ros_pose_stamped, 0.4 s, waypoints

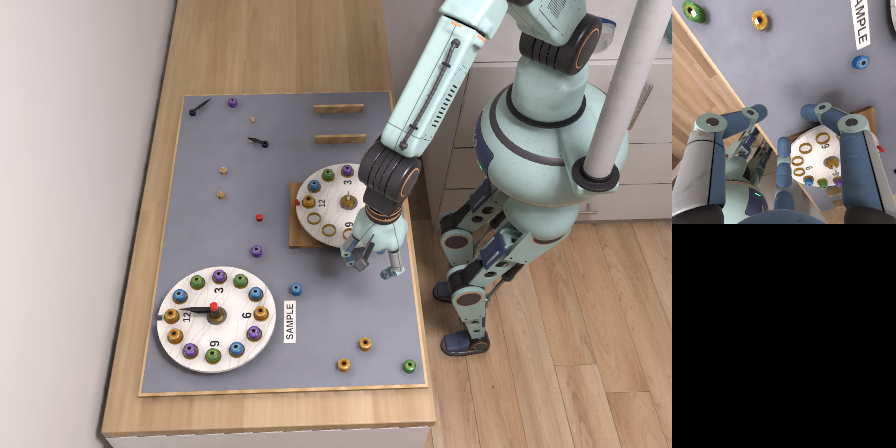R 368 379 121, 4 0 -100, 57 -82 2, 44, tips 0 -30 146, 26 15 147, -26 15 146. Base. Camera 469 1031 1126, -3 -59 -81, -100 4 0
pose: {position: {x: 0.3675, y: 0.3794, z: 0.1214}, orientation: {x: 0.955, y: 0.297, z: 0.018, w: 0.006}}
gripper: {position: 0.0445}
thumb: {thumb_x: 0.0000, thumb_y: -0.0301, thumb_z: 0.1462}
index: {index_x: 0.0260, index_y: 0.0153, index_z: 0.1466}
middle: {middle_x: -0.0262, middle_y: 0.0154, middle_z: 0.1462}
base: {forward: 0.0000, left: 0.0000, turn_left: 0.000}

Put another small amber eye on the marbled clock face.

pose: {position: {x: 0.3810, y: 0.4690, z: 0.1114}, orientation: {x: 0.954, y: 0.298, z: 0.019, w: 0.003}}
gripper: {position: 0.0453}
thumb: {thumb_x: 0.0000, thumb_y: -0.0302, thumb_z: 0.1462}
index: {index_x: 0.0254, index_y: 0.0148, index_z: 0.1462}
middle: {middle_x: -0.0261, middle_y: 0.0155, middle_z: 0.1462}
base: {forward: 0.0002, left: -0.0005, turn_left: 0.000}
